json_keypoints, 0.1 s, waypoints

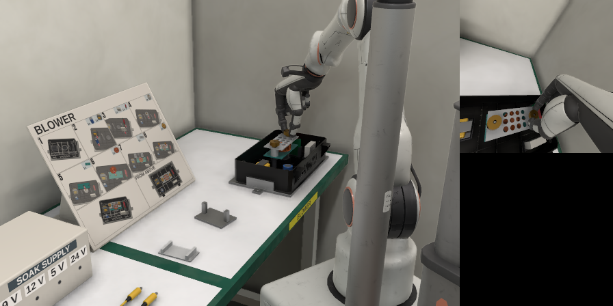R 639 -236 109, 0 2 -100, 99 -13 0, 7, tips 20 47 176, 22 87 178, 10 63 89, -14 59 80, -31 59 73. Camera -547 704 632, 79 -49 -37, -53 -85 0
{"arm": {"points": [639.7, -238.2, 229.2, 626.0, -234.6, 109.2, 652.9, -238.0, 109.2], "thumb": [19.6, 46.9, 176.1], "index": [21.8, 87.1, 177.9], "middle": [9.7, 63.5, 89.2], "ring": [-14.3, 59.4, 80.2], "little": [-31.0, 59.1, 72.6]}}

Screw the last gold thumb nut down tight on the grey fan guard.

{"arm": {"points": [640.3, -236.6, 231.2, 630.8, -232.1, 111.2, 649.3, -239.6, 111.1], "thumb": [24.7, 71.6, 168.1], "index": [25.8, 61.3, 168.3], "middle": [9.7, 63.8, 88.6], "ring": [-14.3, 61.1, 79.4], "little": [-30.3, 59.1, 72.4]}}
